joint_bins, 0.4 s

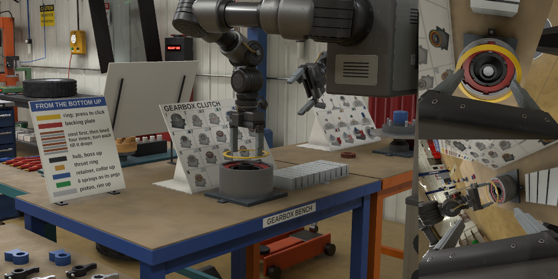R joints 85 55 -102 123 -23 14 -21, 437 -110 1107, 0 87 -50, 0 -50 -87, 110. L joints 95 15 -118 113 -64 -5 87, 440 127 960, 0 0 -100, -99 13 0, 102. Torso joints 847. Camera -720 1420 1268, 71 -69 -16, -70 -71 0

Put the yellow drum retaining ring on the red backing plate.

128 127 128 128 128 128 128 255 119 133 127 125 136 120 119 255 128
